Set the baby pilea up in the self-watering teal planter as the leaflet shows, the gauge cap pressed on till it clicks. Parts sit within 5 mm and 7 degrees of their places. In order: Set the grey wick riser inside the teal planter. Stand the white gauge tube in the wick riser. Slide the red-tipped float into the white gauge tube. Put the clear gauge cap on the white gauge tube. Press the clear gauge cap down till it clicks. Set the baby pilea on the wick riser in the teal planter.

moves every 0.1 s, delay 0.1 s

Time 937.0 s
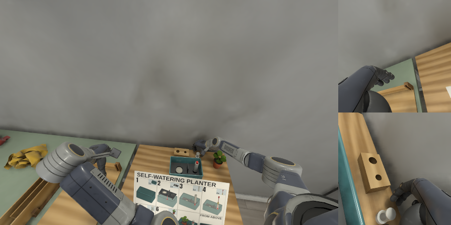C537 R551695385500600500442500582044t515517624i524577625m506576626r490540566l479539559e589605301 L435619319500600500522500402096t515512623i521394624m504394625r487393622l472396602e492613265

R499509498
R499503498
hold
hold
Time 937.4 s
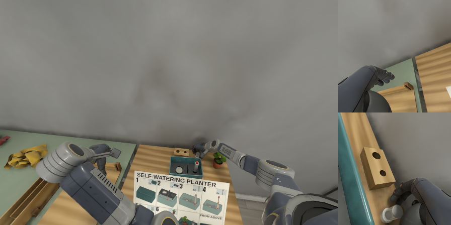C537 R551698385500600500442500582044t515517624i524577625m506576626r490540566l479539559e587608301 L435619319500600500522500402096t515512623i521394624m504394625r487393622l472396602e492613265

Rt501506500i497493500m498494499
Rt502514500i498495501m498494501
Ri499495501m498494502
Ri500495501m499494501
Ri500493500m500492499
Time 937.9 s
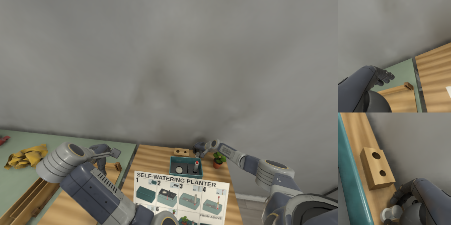C537 R551698385500600500442500582025t517530624i522571626m504570627r490540566l479539559e587607301 L435619319500600500522500402096t515512623i521394624m504394625r487393622l472396602e492613265

Ri500492499m500492498
Ri500494499
Ri499494499m500495499
Rt499503501i499493499m501495499
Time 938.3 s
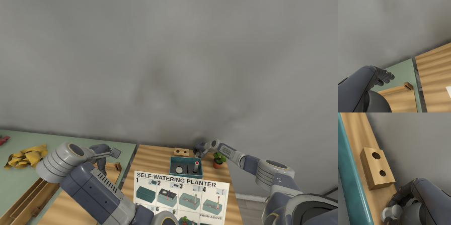C537 R551698385500600500442500582018t517530624i522563626m503562625r490540566l479539559e587607301 L435619319500600500522500402096t515512623i521394624m504394625r487393622l472396602e492613265

Rt499505500i499492498m501494499
Rt499508499i499491497
Rt500512497m501497498
R500498499t500514496i500494498m501499498
